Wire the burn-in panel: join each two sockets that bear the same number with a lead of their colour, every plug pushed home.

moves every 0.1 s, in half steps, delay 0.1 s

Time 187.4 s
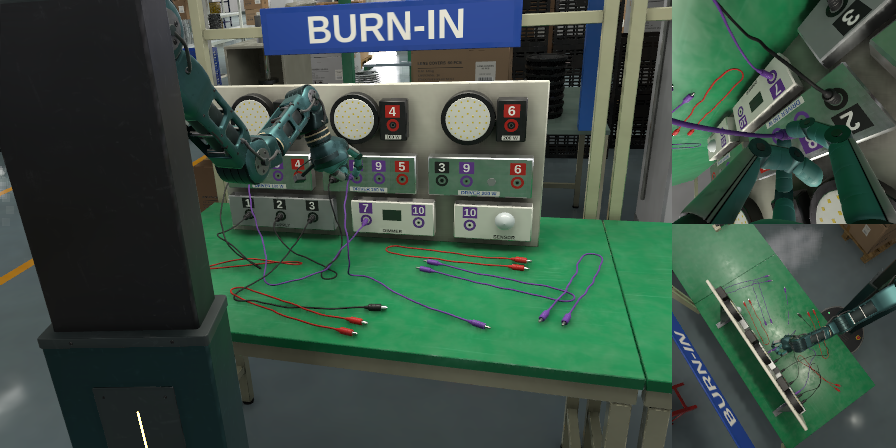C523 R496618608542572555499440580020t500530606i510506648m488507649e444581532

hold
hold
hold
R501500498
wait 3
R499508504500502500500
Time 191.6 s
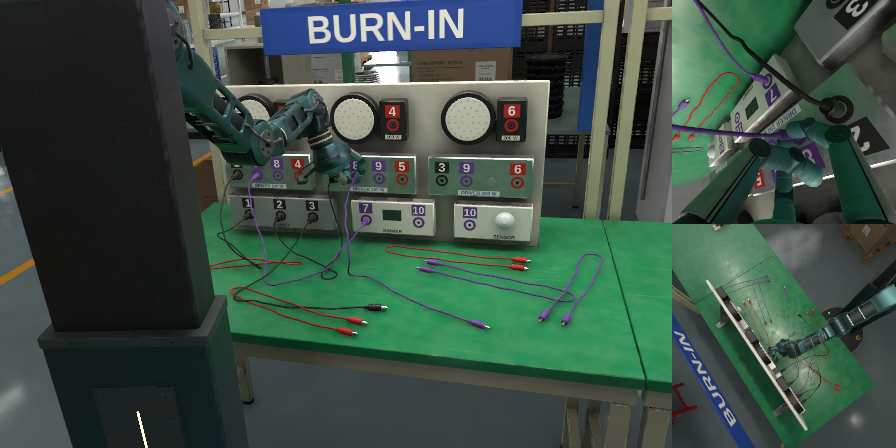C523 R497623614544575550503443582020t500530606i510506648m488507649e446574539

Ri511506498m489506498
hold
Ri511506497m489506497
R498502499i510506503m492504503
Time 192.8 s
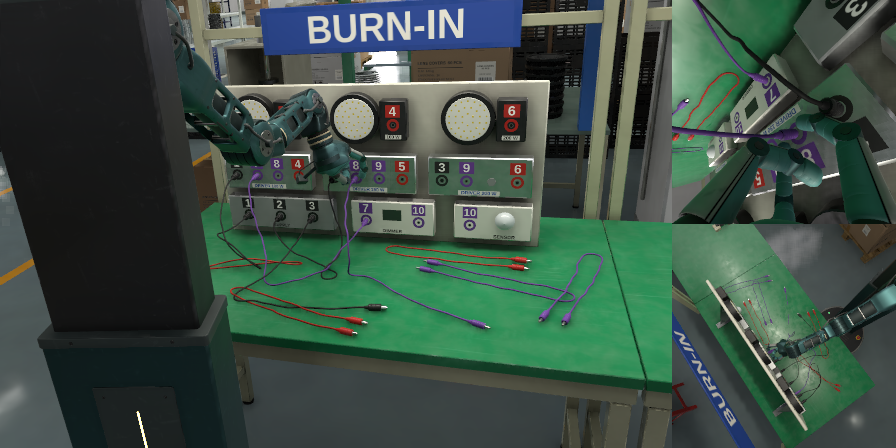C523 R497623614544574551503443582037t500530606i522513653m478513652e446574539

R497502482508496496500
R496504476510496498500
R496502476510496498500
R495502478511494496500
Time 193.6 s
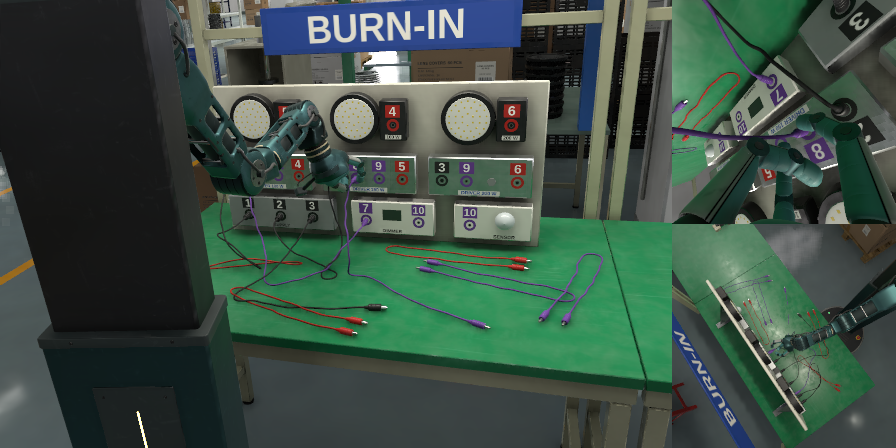C523 R496624607543566561497434575037t500530606i522513653m478513652e442585527

hold
R500500500
Ri492495500m509495500
Ri480489491m520488491
Ri478487488m521488489
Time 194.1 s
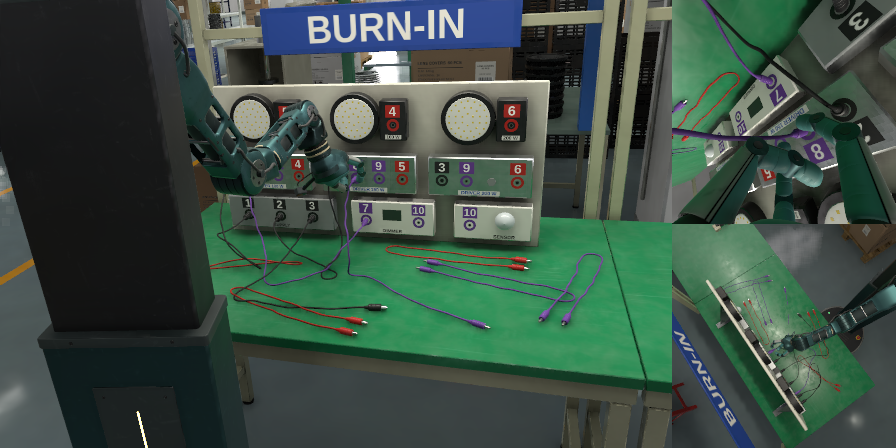C523 R496624607543567561497434575031t500530606i518511653m482510652e442585527

Ri479488486m521488486
hold
hold
Ri486492490
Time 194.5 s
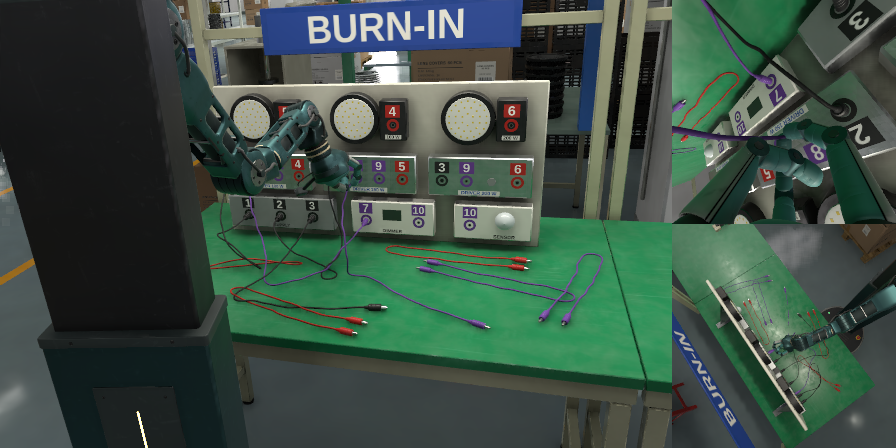C523 R496624608543567561497434575014t500530606i507504647m493504647e442585527

hold
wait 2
R500500500
R502502504
R502502510
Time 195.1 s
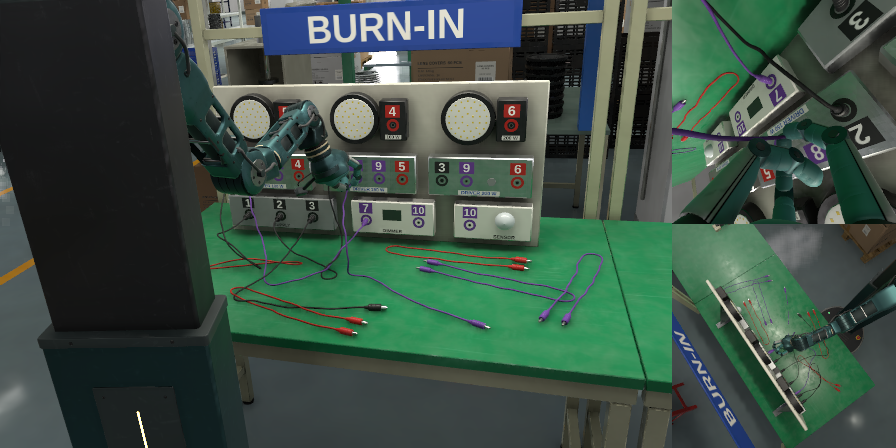C523 R496624608543567561497434575014t500530606i507504647m493504647e442585527

R506500518i481489485
R507498526m517490488
R509498530m519489485
R509498533503500500500
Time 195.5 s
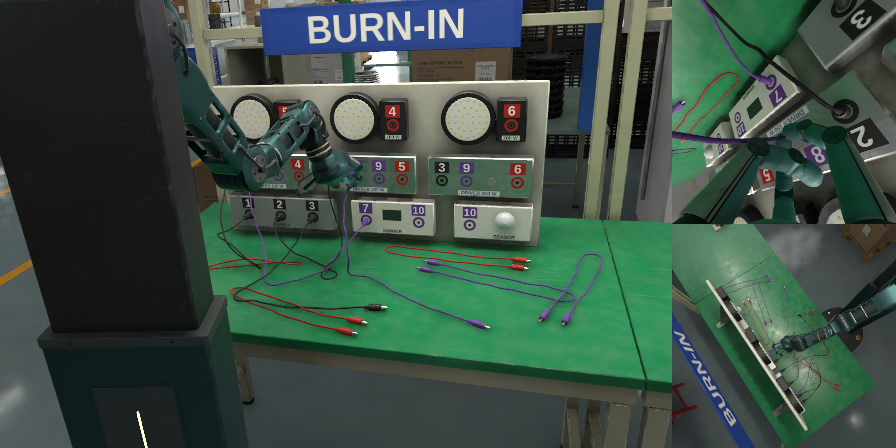C523 R496624609543567560497434575013t500530606i506504646m494504646e443583529

R509500533i482490487m518490486
Ri482490487
hold
hold
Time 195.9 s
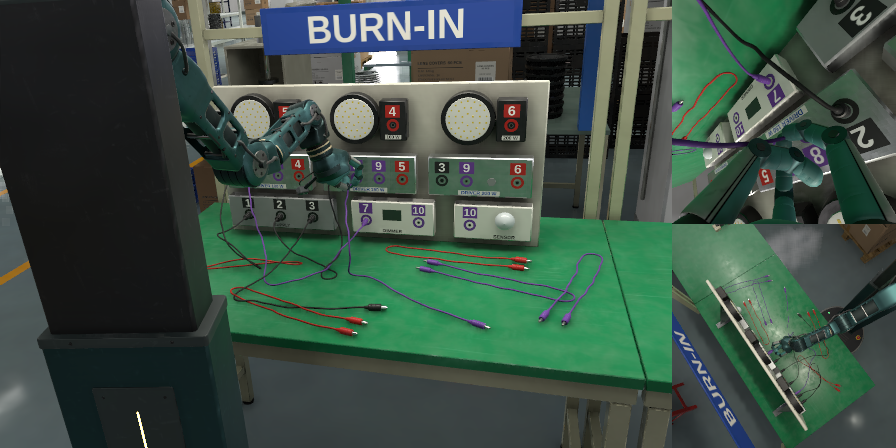C523 R497625610543567560498434575012t500530606i506503645m494503645e444582531

R509498530
R505498519
R501498508
R498498499
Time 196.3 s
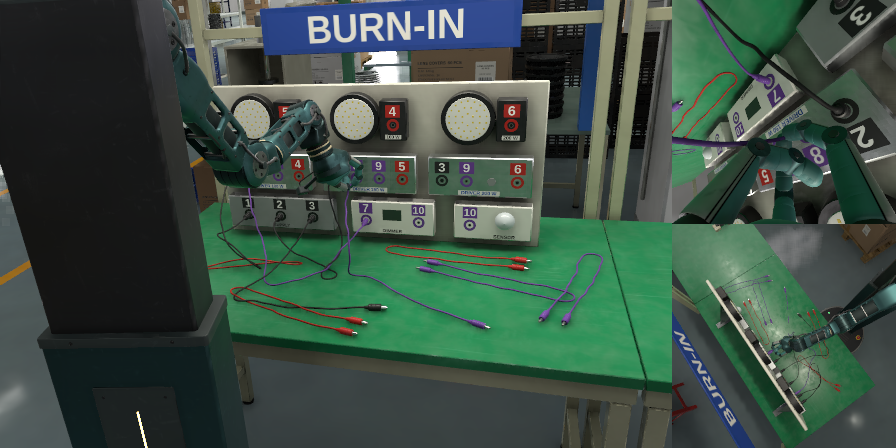C523 R497624610543567560497434575012t500530606i506503645m494503645e443583529

R495498493
R495498493
hold
hold
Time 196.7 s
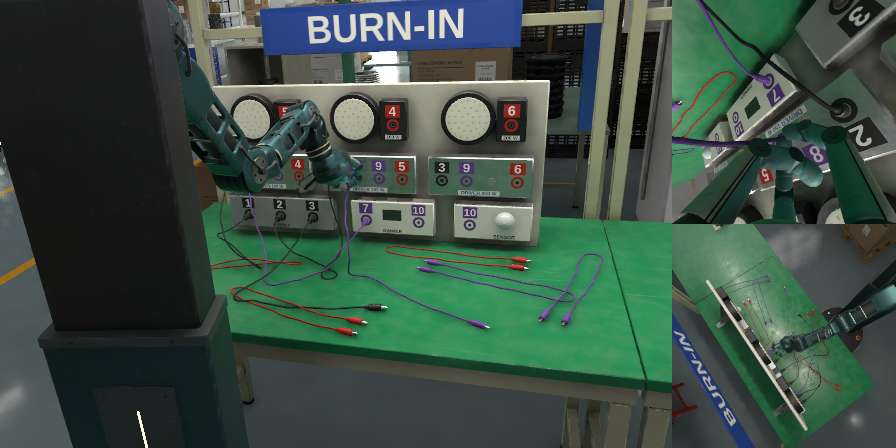C523 R496624609543566561497433575013t500530606i506503646m494503646e443584528

hold
Ri516509507m484509507
hold
Ri515509506
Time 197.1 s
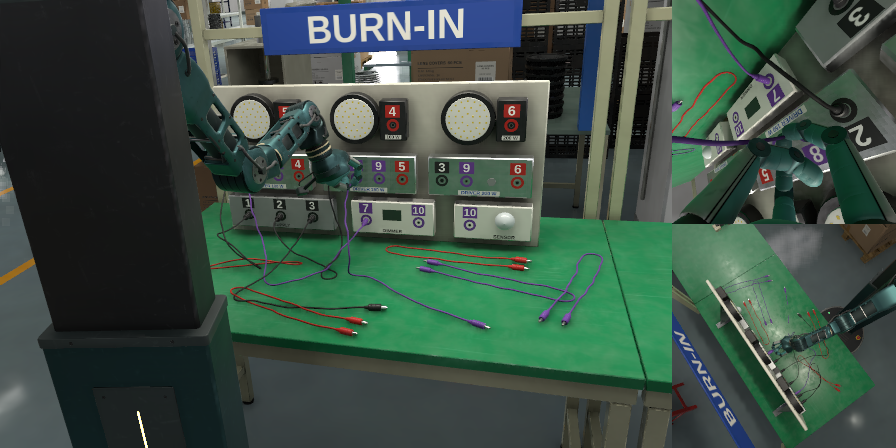C523 R496624609543567561497434575020t500530606i511506649m490506648e443584528

hold
hold
hold
R500500500
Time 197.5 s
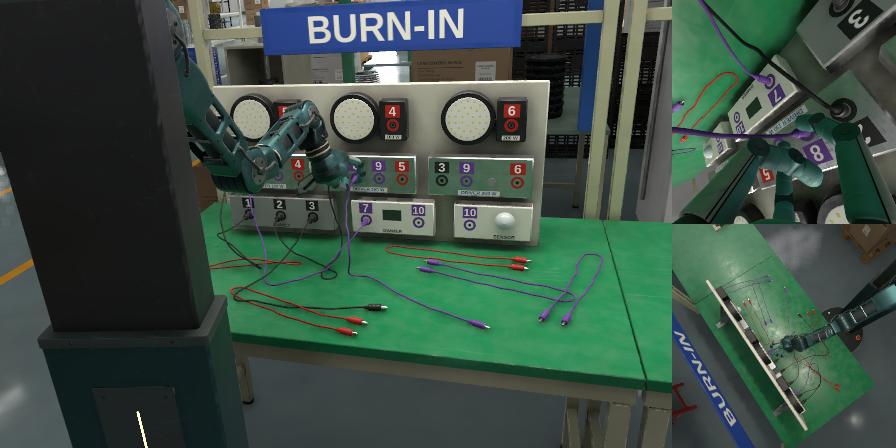C523 R496624609543566561497434575037t500530606i522512653m479512653e442584528

hold
hold
hold
hold
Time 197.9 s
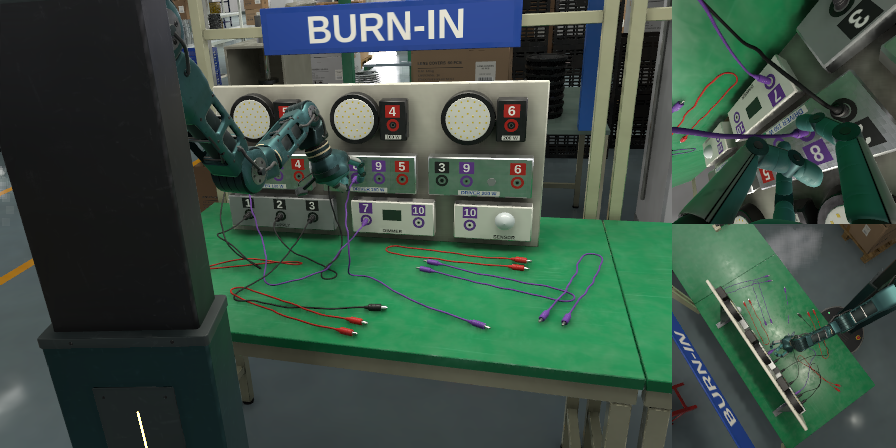C523 R496624609543566561497434575037t500530606i522513653m479512653e442584528

R490482484
R478466467
R467460443
R466466421500504500500
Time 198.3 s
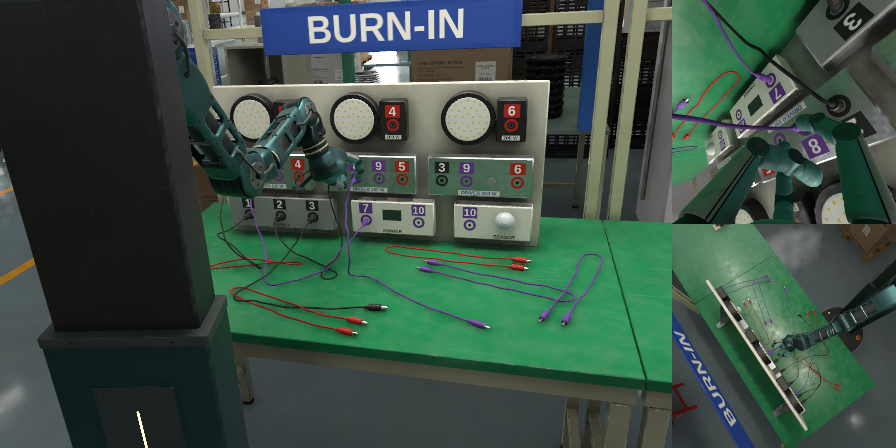C523 R494621605543566561497434575037t500530606i522513653m479512653e441586525

R483482407503516503500
R504500403509530505500
R523514404513544506500
R535522408515552504500
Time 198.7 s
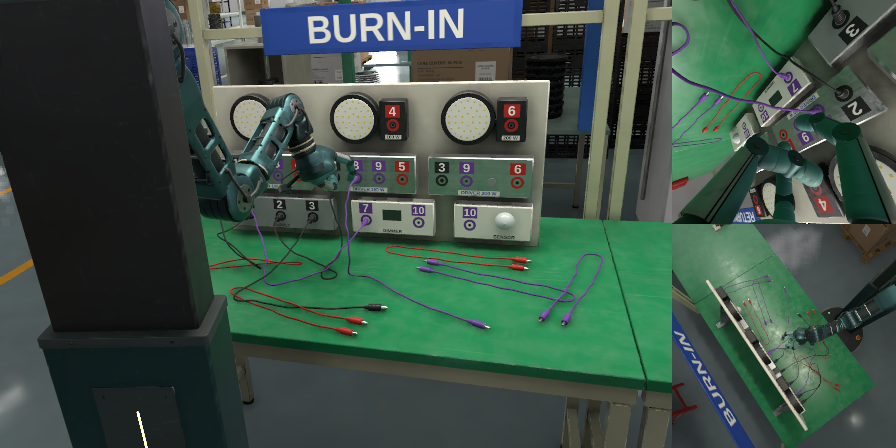C523 R491617584551565557509430571037t500530606i522513653m479512653e435595509

R541524410516556503500
R542524413517556501500
R544524413518556499500
R546522414518556497500
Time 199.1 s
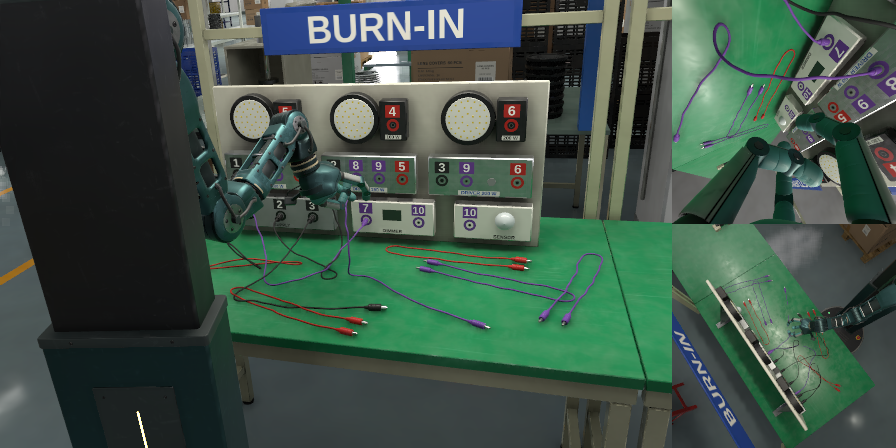C523 R499621567567561542534424556037t500530606i522513653m479512653e433598501

R546524414517556495500
R546524417517556495500
R549522416515556494500
R553518417513556493500
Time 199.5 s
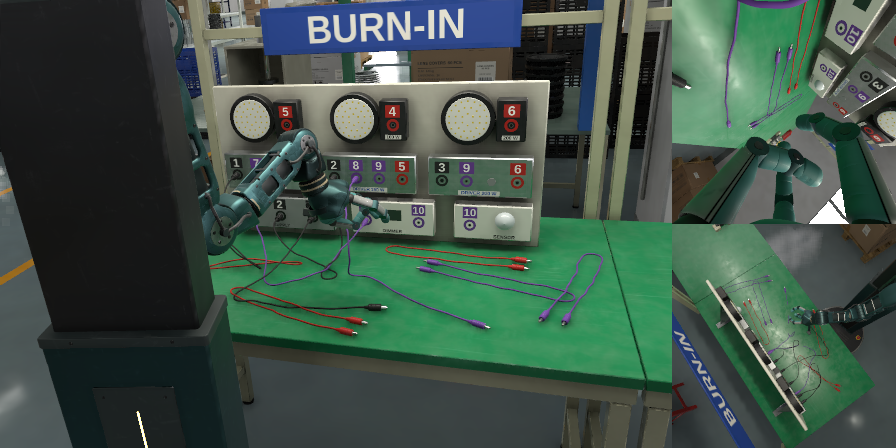C523 R511626546583554515550417524037t500530606i522513653m479512653e430600493

R560508425511558496500
R568498431509560502500
R578486442508558506500
R584478449508558512500
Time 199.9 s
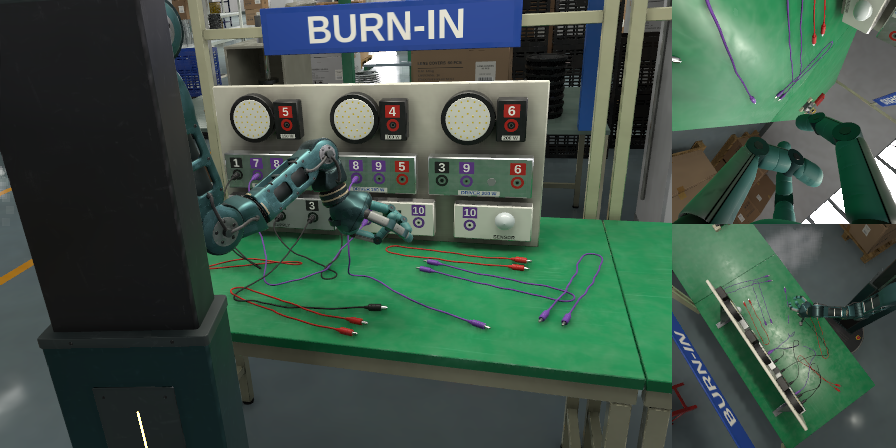C523 R524628529583553483553415495037t500530606i522513653m479512653e439597497

R586472454510558516500
R587468455512556517500
R584468459512552514500
R576470463511546512500
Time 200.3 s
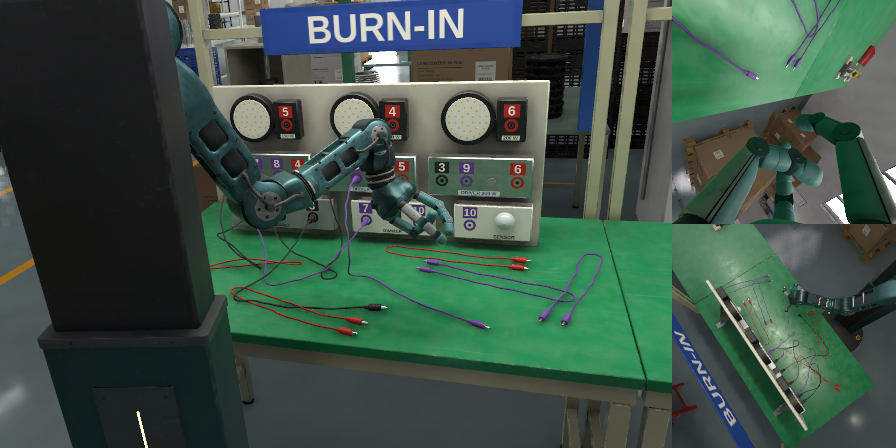C523 R540623520567562459554422469037t500530606i522513653m479512653e456590504

R563476469511538509500
R547482476511530506500
R526490487506516502500
R508496496502504501500
